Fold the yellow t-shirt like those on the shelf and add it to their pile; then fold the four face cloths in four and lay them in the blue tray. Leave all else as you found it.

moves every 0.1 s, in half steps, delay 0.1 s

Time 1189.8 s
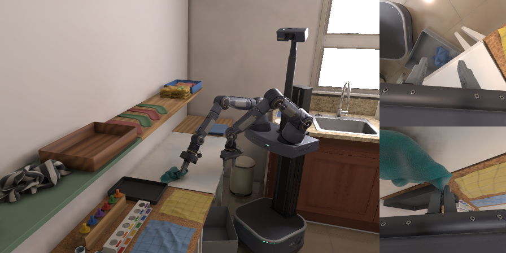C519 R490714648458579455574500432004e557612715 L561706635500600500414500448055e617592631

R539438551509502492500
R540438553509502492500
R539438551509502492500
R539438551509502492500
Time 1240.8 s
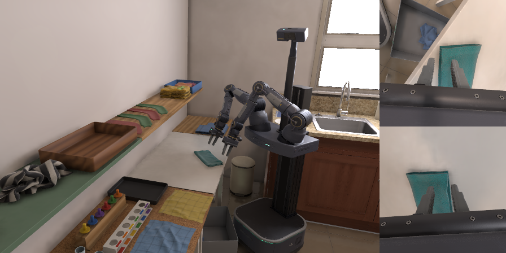C519 R544719766460591492587540529030e587624834 L566719716465591477414459471029e622596725

hold
hold
hold
L501498497
hold
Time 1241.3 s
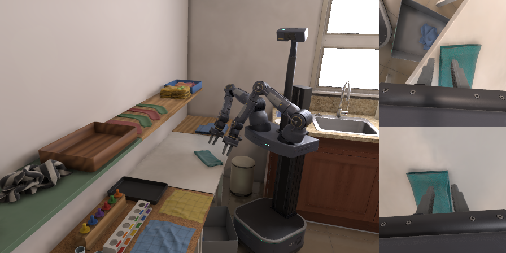C519 R543719767460591492587540529030e587624834 L566719716465591477413459471029e622596725

hold
hold
R499500487491514499506e499512503 L509488476507498491500
R499500477484526498512 L515478454514496481500
R497500468481534497500 L516472441518494475500
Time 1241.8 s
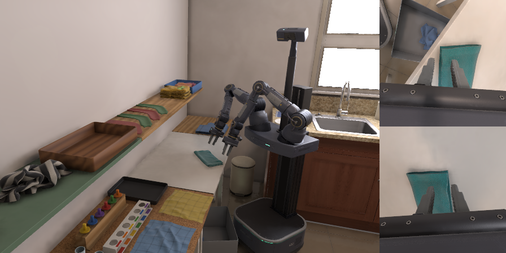C519 R543719765460591491588541523030e587627834 L567718713469593479412464469029e617592715

R499502468481534497516 L517472443519496474500
R498502470481534497500 L518472445518496475500
R498502470481534497507 L517472443518496475500
R498500470480534498500e491532493 L518472445518496475500
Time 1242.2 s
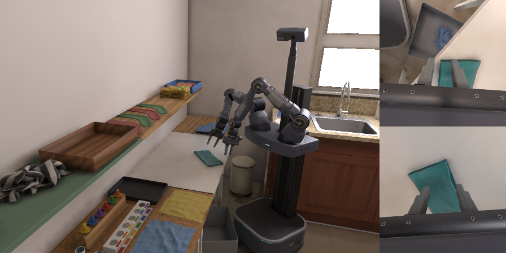C519 R542720758460591488591540492056e587637835 L570712701489599492408487462029e609585686

R498500470479534496506e485518491 L514472442518494477505
R498500470481534497500e476506489 L504480429511494485500
R499500472481534497507e474504485 L492488414504494494509
R500500470481534497500e473510483 L487494408500494500500
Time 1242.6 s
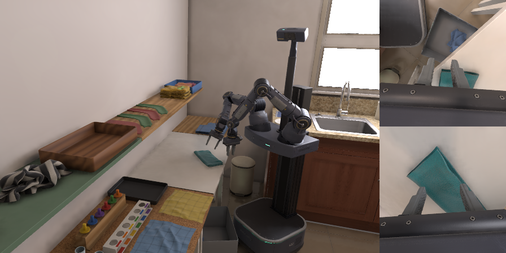C519 R541720753458590486588536468068e582640832 L571708688500600500409500458029e609584664

R498502470481534497506e474510485 L485496404500494500512
R498502470481534495500e470502480 L484496402500494500500
R499500472481534497506e475508482 L483496405500494500504
R499500472481534497500e475508482 L485496404498494501500
